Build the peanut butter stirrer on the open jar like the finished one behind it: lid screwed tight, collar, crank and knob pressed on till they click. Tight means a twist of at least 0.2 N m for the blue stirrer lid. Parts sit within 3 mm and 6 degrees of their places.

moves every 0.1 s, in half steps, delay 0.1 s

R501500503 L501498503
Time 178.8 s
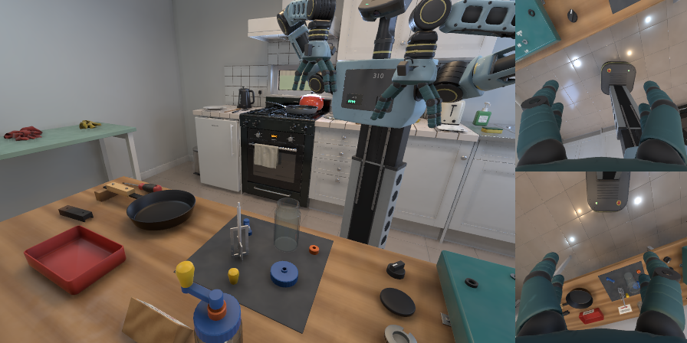C522 R545508459500600500564500423112t519434631i519566631m481566631r481434631e534447534 L591524401500600500436500577112t519566631i519434631m481434631r481566631e663482380

B503498500
B510494500
B520489500
B530483500
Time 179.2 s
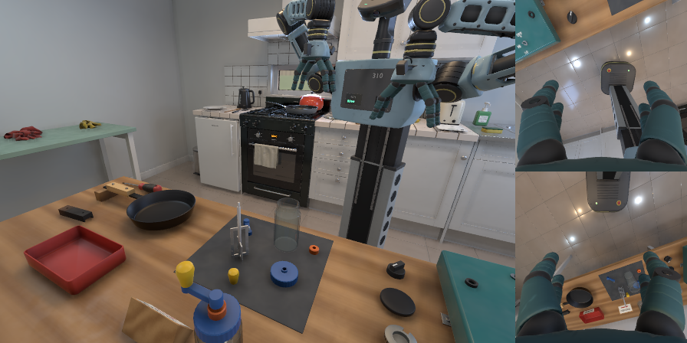C522 R542508458499600500564500423112t519434631i519566631m481566631r481434631e529447533 L588524401499600500436500577112t519566631i519434631m481434631r481566631e658482379

L488502501 B539478500
B546474500
B550471500
B552470500
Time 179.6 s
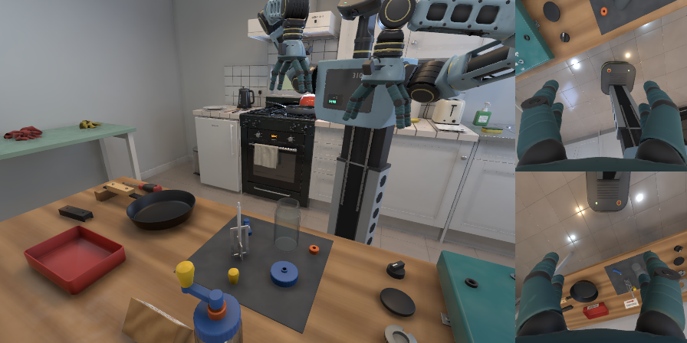C522 R518509454500600500564500423112t519434631i519566631m481566631r481434631e507447529 L564524397500600500436500577112t519566631i519434631m481434631r481566631e636482375

B553470500
B551471500
R503498504 B547473500
B542476500
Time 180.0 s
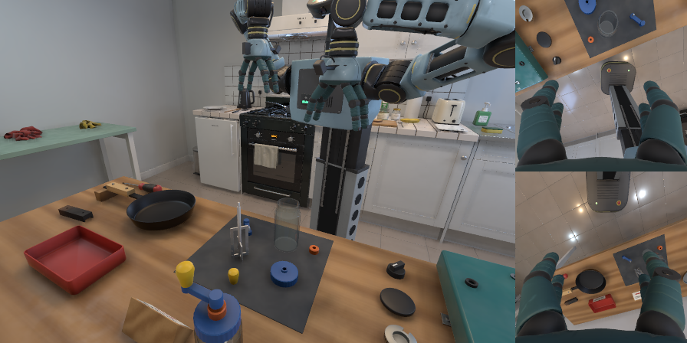C522 R493509449500600500564500423112t519434631i519566631m481566631r481434631e482447525 L539524392500600500436500577112t519566631i519434631m481434631r481566631e611482371

B535480500
B526485501
B517490500
hold
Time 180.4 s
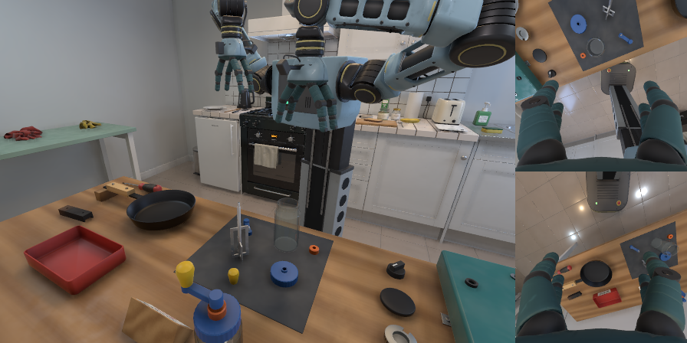C522 R478509447501600500564500423112t519434631i519566631m481566631r481434631e468446523 L524524390500600500436500577112t519566631i519434631m481434631r481566631e598482368

hold
hold
hold
hold
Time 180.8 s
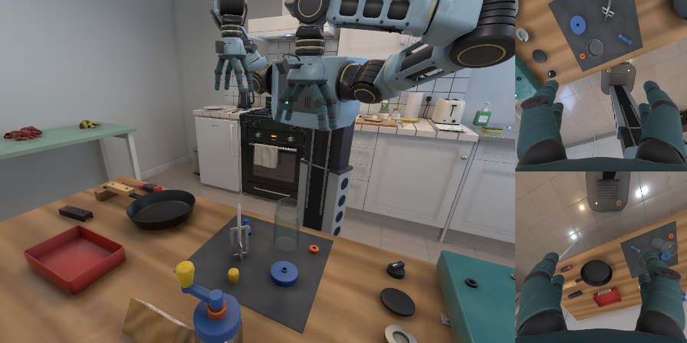C522 R480508447500600500564500423112t519434631i519566631m481566631r481434631e468447523 L526524390500600500436500577112t519566631i519434631m481434631r481566631e597482368

hold
hold
hold
hold
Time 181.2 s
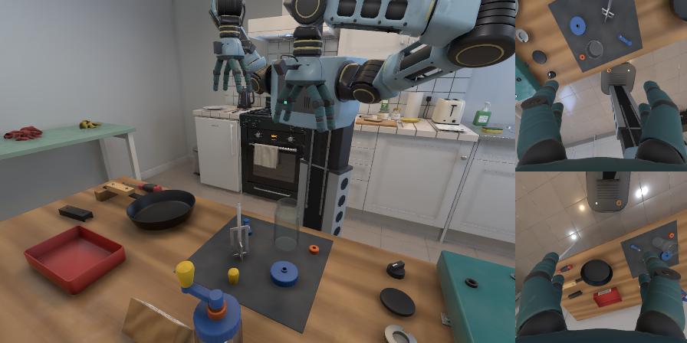C522 R479509447500600500564500423112t519434631i519566631m481566631r481434631e467447522 L525524390500600500436500577112t519566631i519434631m481434631r481566631e597482368

hold
hold
hold
L492506498500490500500t500494500i500506500m500506500r500494500
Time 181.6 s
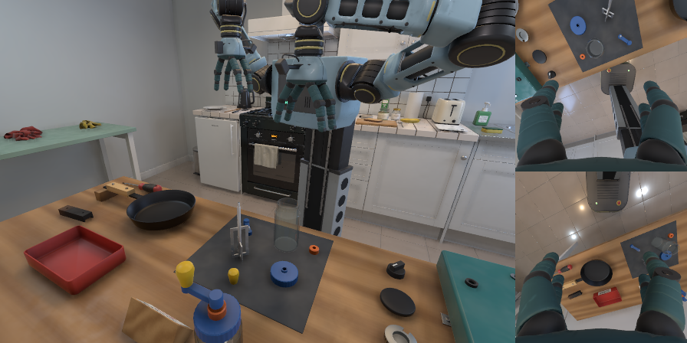C522 R479509447500600500564500423112t519434631i519566631m481566631r481434631e467447522 L525524390500600500436500577112t519566631i519434631m481434631r481566631e597482368

L485512495500478500500t500488500i500512500m500512500r500488500
L476522490500466500500t500488500i500512500m500512500r500488500
L469526487500458500500t500489500i500511500m500511500r500489500
L465530485499454502500t500489500i500511500m500511500r500489500
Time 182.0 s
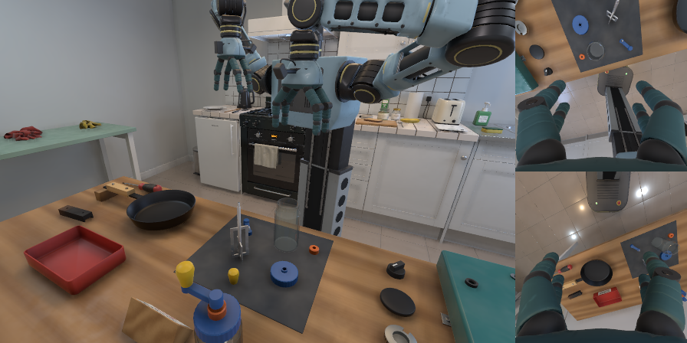C522 R479508447500600500564500423112t519434631i519566631m481566631r481434631e467447522 L521527388500600501424500565090t519553631i519446631m481446631r481554631e594482368

L465530485500452500500t500489500i500511500m500511500r500489500
L463530484499452502500t500489500i500511500m500511500r500489500
L465530485497452501500t500489500i500511500m500511500r500489500
L463530484497452501500t500489500i500511500m500511500r500489500e467492499
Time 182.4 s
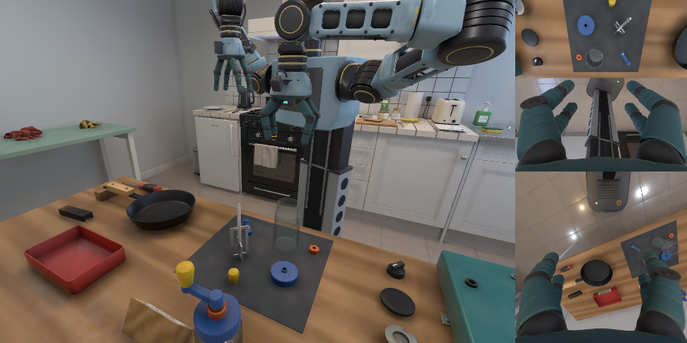C522 R479509447500600500564500423112t519434631i519566631m481566631r481434631e467447522 L515533385500600500409500541064t519539631i519459631m481459631r481541631e589481367

L465530485500450500500t500488500i500511500m500511500r500489500e467492499
L463530484500452500500t500488500i500512500m500512500r500488500e467492499
L463530484499452502500t500488500i500512500m500512500r500488500
L463530484499452502500t500494500i500511500m500511500r500489500
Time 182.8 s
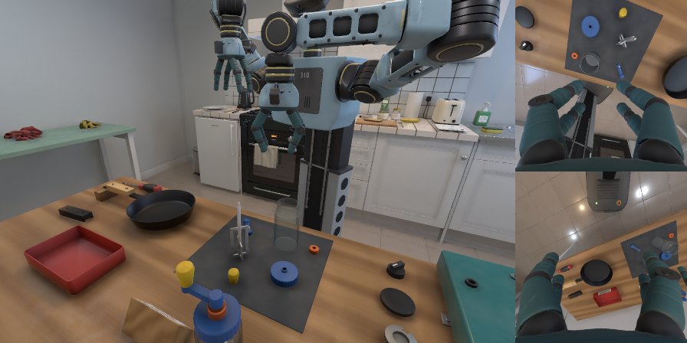C522 R479508447500600500564500423112t519434631i519566631m481566631r481434631e468446522 L508538382501600501401501513037t519525631i519472632m481472632r481529632e583480367

L465530485499452502500t500496500i500506500m500506500r500494500
L465530485499452502500t500496499i500506499m500506499r500495499
L465530485498450499500t500488496i500516494m500516494r500484494
L463530484500450500500t500500499i500502500m500502500r500498500
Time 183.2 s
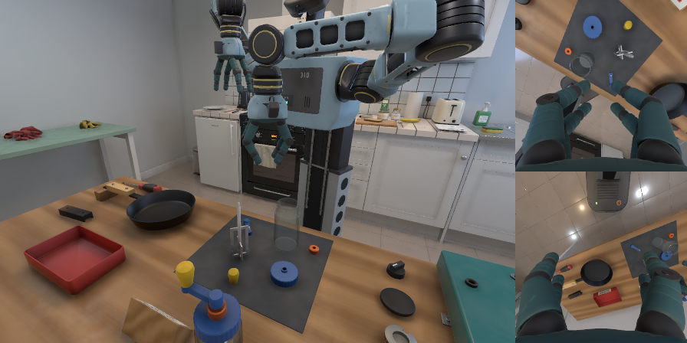C522 R479508447500600500564500423112t519434631i519566631m481566631r481434631e467446522 L502544379500600501401501484020t519518630i519481630m481481630r481519630e577481367

L463530484499452502500t500503501
L463530484499452502500r500506502
L465530485497452501500
L465530485500452500500i500498500m500498500
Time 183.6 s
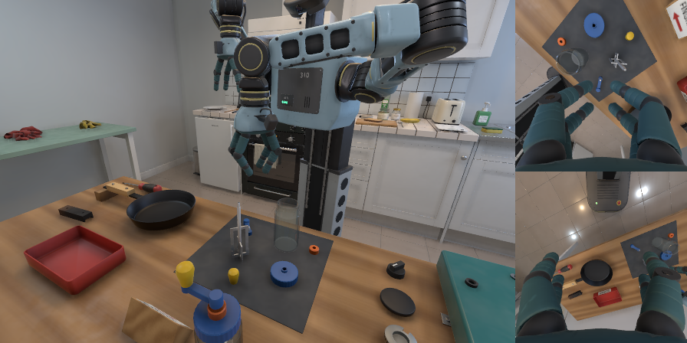C522 R479509447500600500564500423112t519434631i519566631m481566631r481434631e468446522 L496549376500600500410501457023t519520631i519481631m481481631r481520631e571482367

L465530485499452502500e459504507
L465530485499452502500
L464530483499452502500
L464530483499452502500
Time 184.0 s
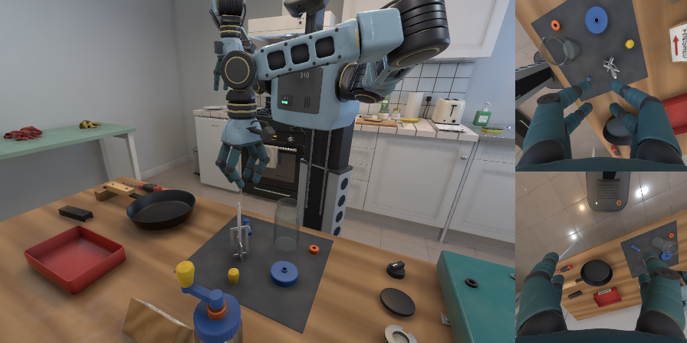C522 R479509447500600500564500423112t519434631i519566631m481566631r481434631e468447522 L489554373500600501426501433025t519520631i519479631m481479631r481520631e564483368

L466530483500452500500
L470526488498458499500
L476522490497466501500
L485512495499478502500
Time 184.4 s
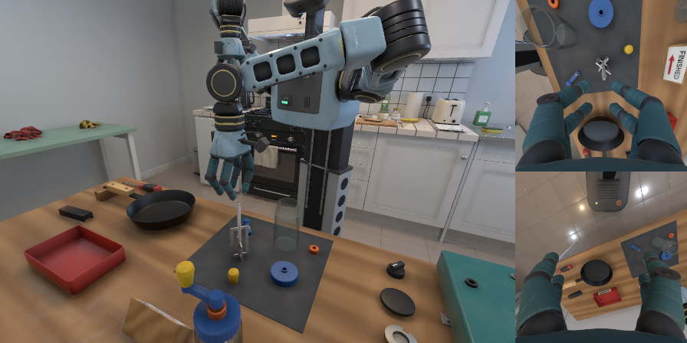C522 R479509447500600500564500423112t519434631i519566631m481566631r481434631e468447523 L484559370501600500445501416025t519520631i519479631m481479631r481520631e558485369

hold
hold
hold
hold
hold
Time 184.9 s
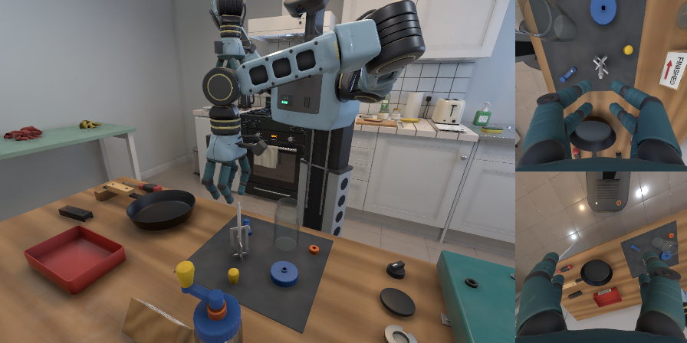C522 R479509447500600500564500423112t519434631i519566631m481566631r481434631e468447523 L483560369500600501450500414025t519520631i519479631m481479631r481520631e557485369

hold
L503498504
hold
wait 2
L507522499t500495500i500505500m500505500r500495500
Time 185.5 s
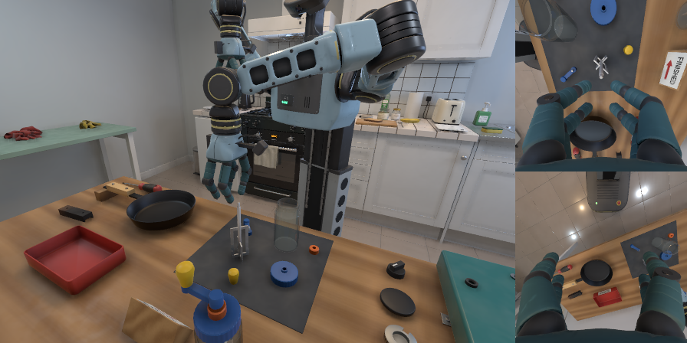C522 R479509447500600500564500423112t519434631i519566631m481566631r481434631e468447523 L483560370500600500450500414025t519520631i519479631m481479631r481520631e557485369

L510542498
L510548498t500495500i500505500m500505500
L507538499t500495500i500505500m500505500r500495500
L504522502t500495500i500505500m500505500r500495500
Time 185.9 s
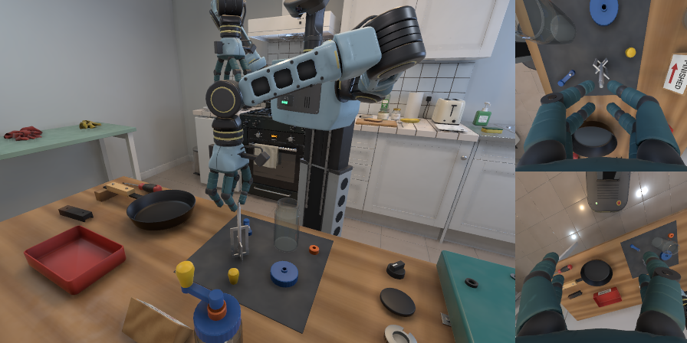C522 R479509447500600500564500423112t519434631i519566631m481566631r481434631e468447523 L484567369500600501450500414014t519515631i519485631m481485631r481515631e557488369

Lt500495500i500505500m500505500r500495500
Lt500495500i500505500m500505500r500495500
Lt500494500i500505500m500505500r500495500
L502500501t500500499i500500499m500505500r500495500
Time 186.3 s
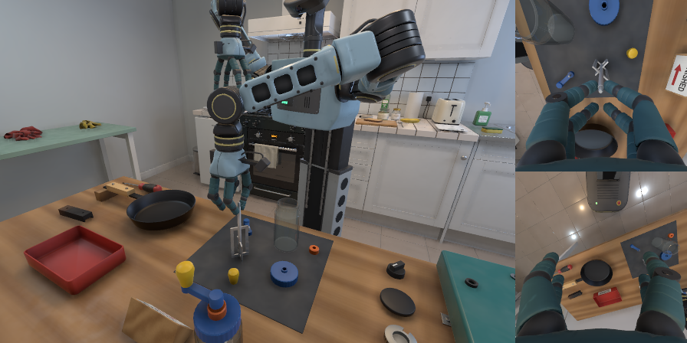C522 R479508447500600500564500423112t519434631i519566631m481566631r481434631e468447523 L484568369500600501450500414005t519510632i519489632m481490631r481510631e557489368

Lt500501499i500500499m500505500r500495500
Lt500496498i500505498m500503499r500497499
Lt500489497i500513495m500510495r500491495
Lt500485494i500520491m500517490r500484490
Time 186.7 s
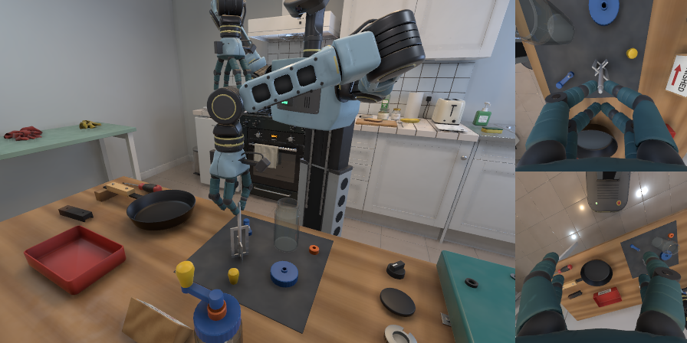C522 R479509447500600500564500423112t519434631i519566631m481566631r481434631e468447523 L484568369500600501450500414004t519509631i519489631m481494631r481506631e557489368

Lt500485493i500523489m500519489r500482489
L501498503m500518490
L501492503
L501472503498498499500
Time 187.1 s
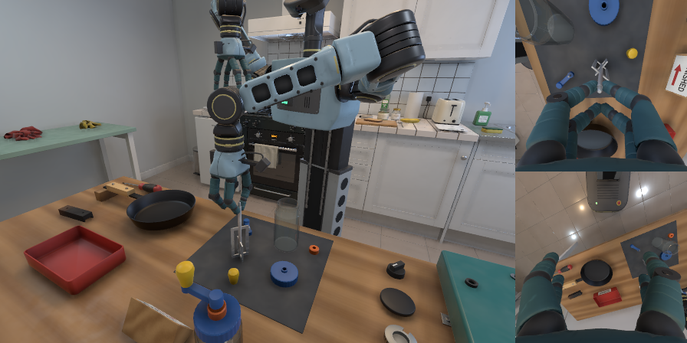C522 R479509447500600500564500423112t519434631i519566631m481566631r481434631e468447523 L484568369500600501450500414002t519507631i519489631m481495630r481505630e557489368

L501448503498496499500
L504414502500488500500e512460508
L509388504500480500500
L532378511500472500500
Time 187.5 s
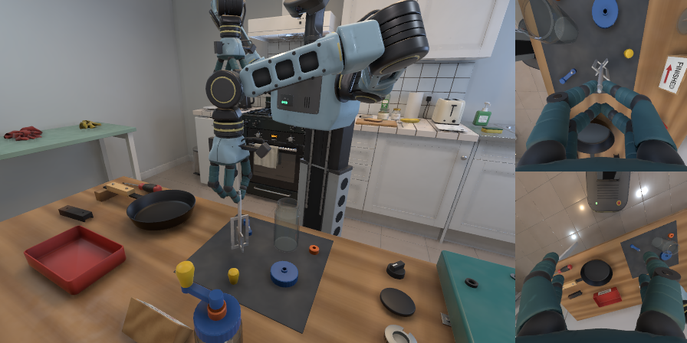C522 R479509447500600500564500423112t519434631i519566631m481566631r481434631e468447523 L484556369500600500455500411002t519507631i519489631m481495630r481505630e559483369

L559384520500468500500
L586398529500466500500
L604414533501466498500
L611430536501466498500
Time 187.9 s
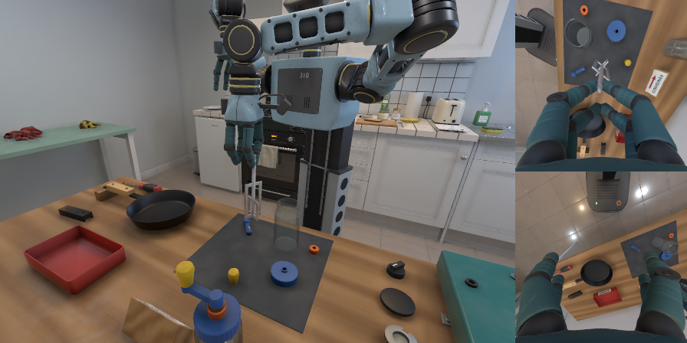C522 R479509447500600500564500423112t519434631i519566631m481566631r481434631e467447523 L496538373499600500473499404002t519507631i519489631m481495630r481505630e573475369

L608446535501466498500
L583476527501474498500
L553502519502482496500
L526514510
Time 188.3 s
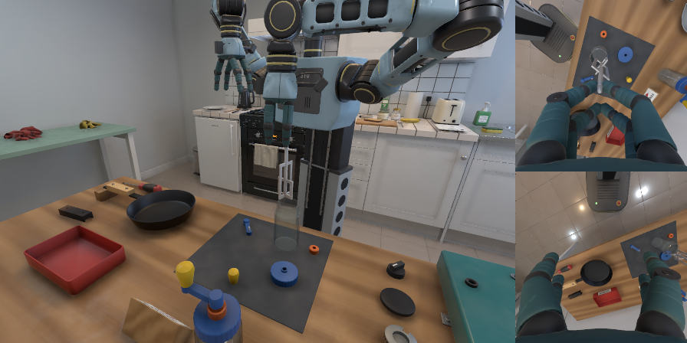C522 R479508447500600500564500423112t519434631i519566631m481566631r481434631e467447522 L511532377499600500489499401002t519507631i519489631m481495630r481505630e588476369

hold
hold
hold
hold
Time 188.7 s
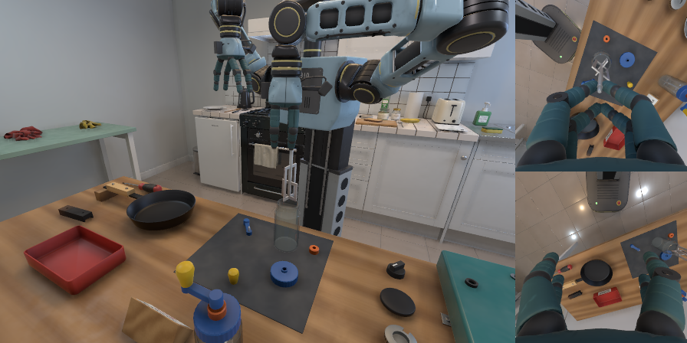C522 R479509447500600500564500423112t519434631i519566631m481566631r481434631e467447522 L512534377500600500490500400002t519507631i519489631m481495630r481505630e589477369

hold
hold
L499502502
L500504500
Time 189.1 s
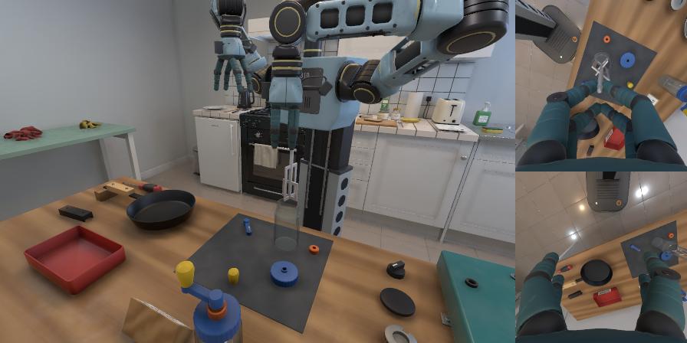C522 R479508447500600500564500423112t519434631i519566631m481566631r481434631e467447522 L513534377500600500490500400002t519507631i519489631m481495630r481505630e589477369

L500506500502500501500e499496502
L502506501
L502506501503500499500
L502506501
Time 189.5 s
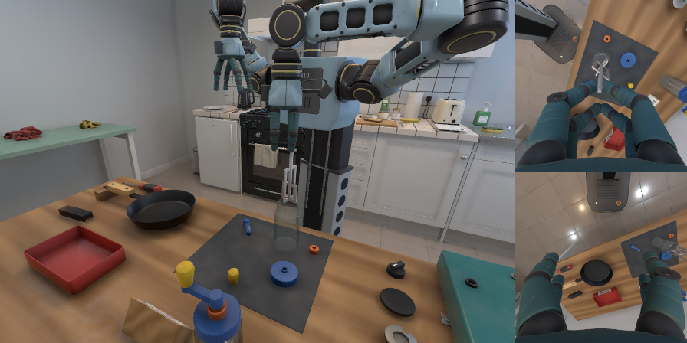C522 R479509447500600500564500423112t519434631i519566631m481566631r481434631e467447522 L513535377500600501490501400002t519507631i519489631m481495630r481505630e589476369

hold
hold
hold
hold
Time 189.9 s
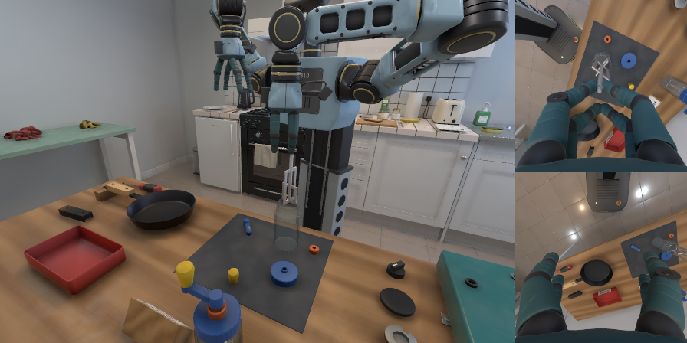C522 R479509447500600500564500423112t519434631i519566631m481566631r481434631e467447522 L513536377500600502490502400002t519507631i519489631m481495630r481505630e589477369

L501500503
L501502503
L499504502
L498504504
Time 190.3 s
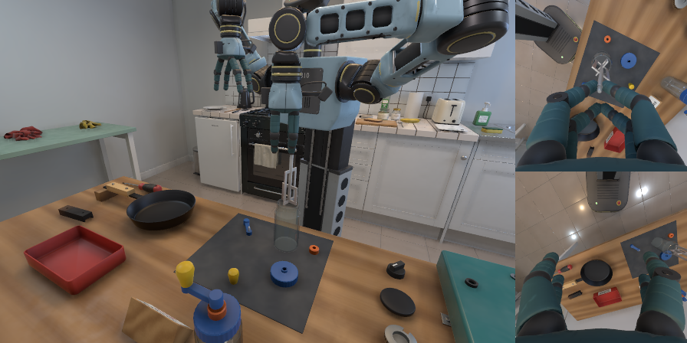C522 R479508447500600500564500423112t519434631i519566631m481566631r481434631e467447522 L513537377500600502490502400002t519507631i519489631m481495630r481505630e588477369

L500506504
L500506504
L501506503
L501502503
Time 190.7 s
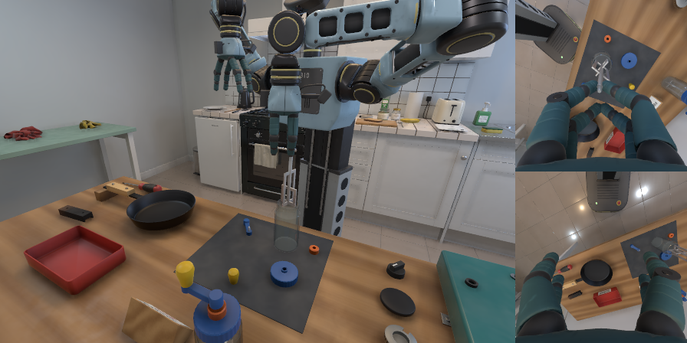C522 R479509447500600500564500423112t519434631i519566631m481566631r481434631e467447522 L512538377500600502490502400002t519507631i519489631m481495630r481505630e588477368

hold
hold
L501512503
L501528503
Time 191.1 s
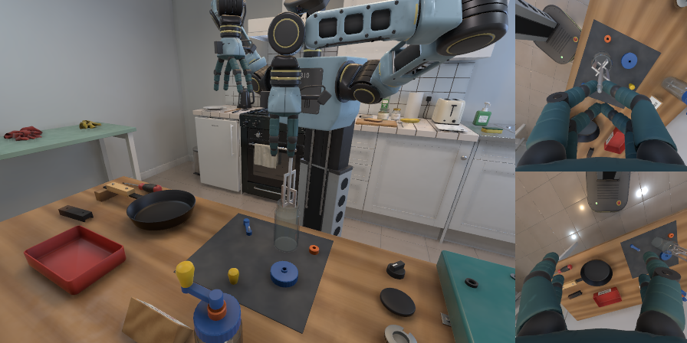C522 R479508447500600500564500423112t519434631i519566631m481566631r481434631e467447522 L512539377500600502490502400002t519507631i519489631m481495630r481505630e588477368

L501556503
L501578503e492536485
L503596504e488544483
L503600504
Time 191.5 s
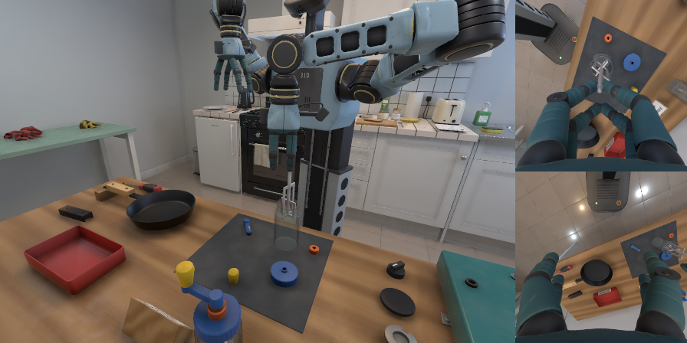C522 R479508447500600500564500423112t519434631i519566631m481566631r481434631e467447522 L512551377501600502490502400002t519507631i519489631m481495630r481505630e587482366

L503588504
L503572504e490540488
L501550503
L501534503
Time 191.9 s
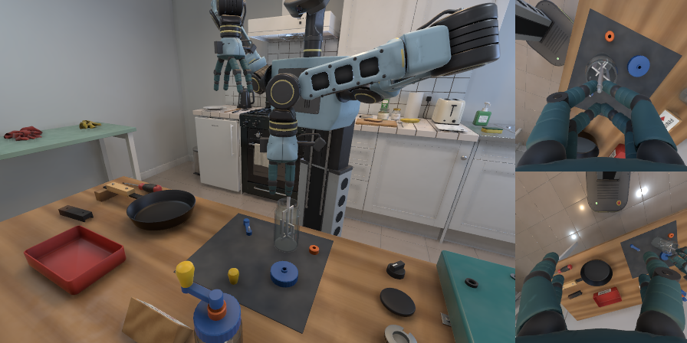C522 R479508447500600500564500423112t519434631i519566631m481566631r481434631e467446522 L512565377501600502490502401002t519507631i519489631m481495630r481505630e585489364

L501518503
L501510503
hold
hold
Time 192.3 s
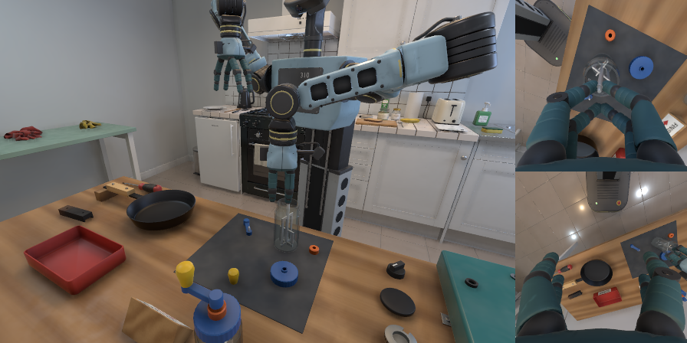C522 R479508447500600500564500423112t519434631i519566631m481566631r481434631e467446522 L512567377500600502490502400002t519507631i519489631m481495630r481505630e584490364

hold
R504506497498504495500t500512500i500488500m500488500r500512500 L501498503t500493498i500512495m500509496r500491496
R506516492497510488500 Lt500499500i500501500m500501500r500501500
R511528483494516479500t500511500i500489500m500489500r500511500 Lt500502500i500498500m500498500r500502500
R513538477493522472500t500510499i500490499m500490499r500510499 L501494503t500504500i500496500m500496500r500504500
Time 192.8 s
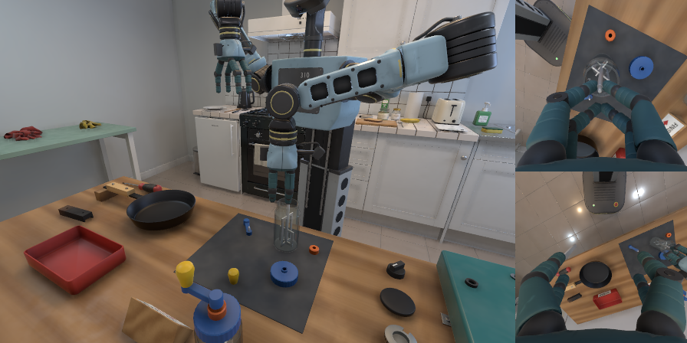C522 R480511445506600499560495420093t519446631i519555632m481555632r481445632e466448522 L512567377500600502490502400005t519509632i519488632m481494631r481508630e584490364

R515544474493526468500t500504500i500497500m500497500r500503500 L501476503t500511499i500490499m500489500r500509500
R516548472492528467500t500511501i500484501m500484501r500516501 L501450503t500523499i500478499m500477501r500522501
R518548473492528467500t500504500i500496500m500496500r500504500 L501416503500496500500t500530500i500470500m500468501r500532501
R518548473490528466500i500497499m500497499r500503499 L501390503500492500500t500523500i500478500
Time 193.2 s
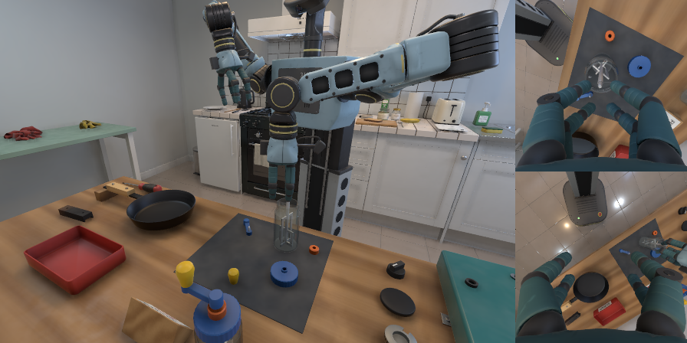C522 R483519440524597492545482412072t519456632i519544632m481544632r481456632e461452519 L512560377500600502491502400044t519530631i519470632m481474632r481526631e586488365

R518548473491528464500t500510499i500486499m500486499r500514499 L501374503500488500500
R518550471491530464500t500499499i500501499m500501499r500499499 L501366503498486499500m500492499e506456514
R517550470491530464500t500498500i500502500m500502500 L501362503498484499500e503452517
R517550470491528464500 L501360503498484499500
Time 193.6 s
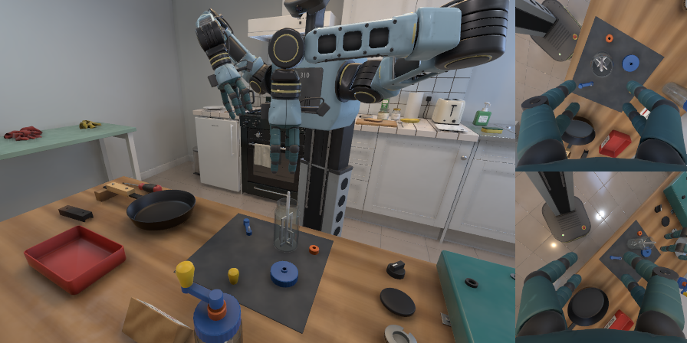C522 R486527434541589482524470408068t519457631i519541631m481541631r481458631e454458518 L512538377500600501499501400069t519542631i519458631m481458631r481541631e589482367

R518550473491528464500 L501360503498484499500r500501500
R518550473492528465500r500499500 L500364500498482499500
R518550473492530465500 L501388485498476499500
R518550471490530466500 L502426468498472499500
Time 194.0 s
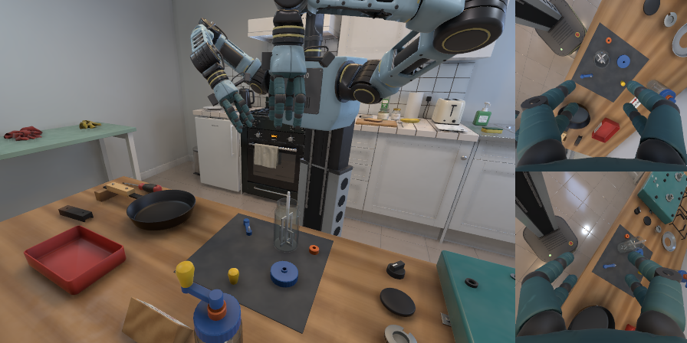C522 R489536429555578470501464407073t519455631i519544631m481544631r481455631e448466516 L512516376500600500509500400069t519543631i519457631m481457631r481542631e588475370

R518550471490530466500 L502494450500472500500
R519550469490528466500 L504558442500476500500e509520491
R519550469491528464500 L504600437500480500500
R521550470491528464500 L506618438498482499500
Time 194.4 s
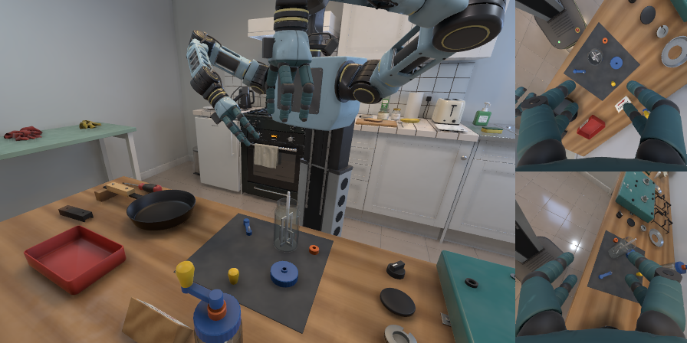C522 R493544423563564456478461411073t519455631i519545631m481544631r481455631e442477515 L513521367500600501524501403069t519543631i519457631m481457631r481542631e589477369

R520550472491528464500 L504622442498482499500
R519550474492528465500 L505624444498482499500
R520550472492530465500 L505626449500482500500
R520550472490530466500 L505628453499482502500
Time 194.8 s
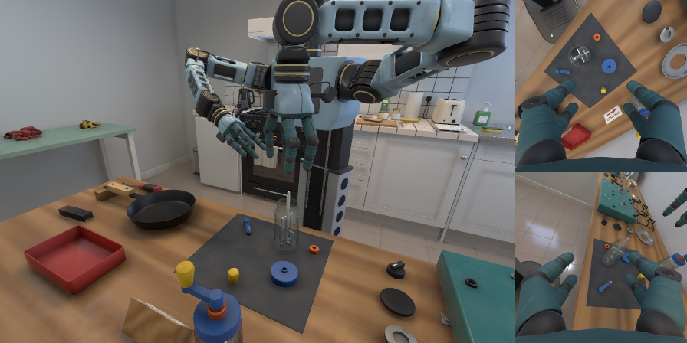C522 R496553417567548443456464418073t519455631i519545631m481545631r481455631e438492514 L513542357501600501534501406069t519543631i519457631m481457631r481542631e589484366

R520550472490528466500 L504632464497484501500e487534489
R517546475491526469500 L503634475497488501500e483538489
R514538480493522474500 L502634487497488501500e481548489
R509528486494518479500 L502636496499488502500
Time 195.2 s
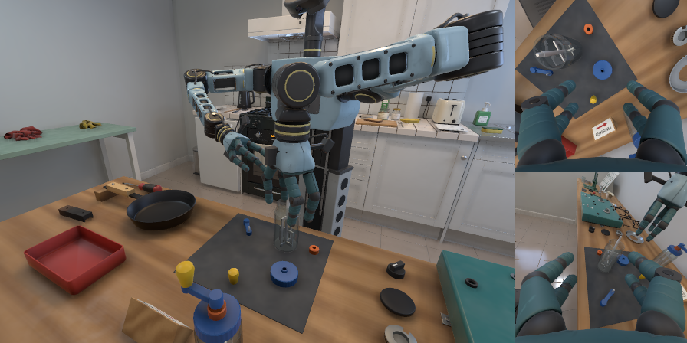C522 R499560412565533431438471427073t519455631i519545631m481545631r481455631e437512515 L513564351501600500542500409069t519543631i519457631m481457631r481542631e586491364

R508516493 L502634501499488502500
L503628504499490502500
L502606505499492502500
L502580505499494502500e479540497
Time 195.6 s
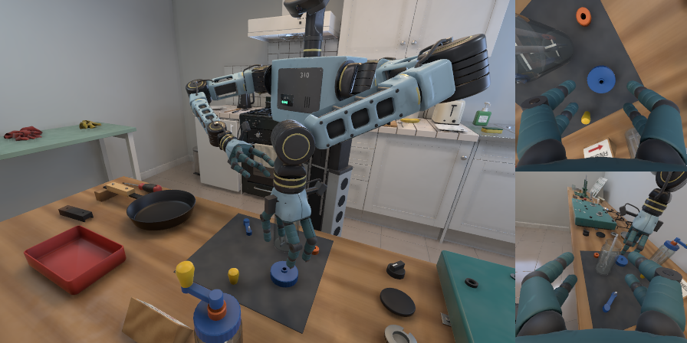C522 R500563411563529428433473431073t519455631i519545631m481545631r481455631e438518516 L513586351501600501548500412069t519543631i519457631m481457631r481542631e582499363

L500548504e487528498
Le494518499
hold
hold
